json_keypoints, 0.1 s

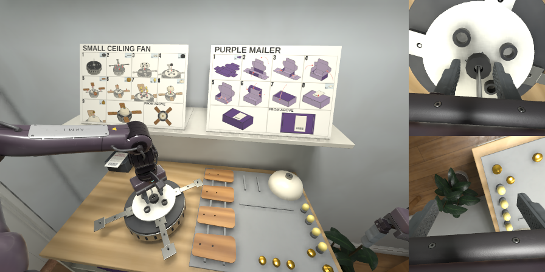R 434 -359 1055, 0 0 -100, 0 100 0, 110. L 428 331 959, 0 1 -100, -85 53 0, 45. Base. Head 19 34. Camera 139 28 1492, 78 26 -56, 32 -95 0
{"right": {"points": [434.2, -358.6, 1174.8, 434.0, -423.7, 1054.9, 433.9, -293.7, 1054.7]}, "left": {"points": [427.9, 330.1, 1079.0, 400.4, 348.1, 959.1, 455.6, 313.9, 958.9]}, "base": [0.0, 0.0, 0.000], "head": [0.325, 0.596]}

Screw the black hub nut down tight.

{"right": {"points": [434.1, -358.4, 1174.8, 434.0, -423.6, 1054.9, 433.9, -293.6, 1054.7]}, "left": {"points": [427.9, 330.5, 1078.6, 399.4, 347.0, 958.8, 456.3, 315.8, 958.5]}, "base": [0.0, 0.0, 0.001]}
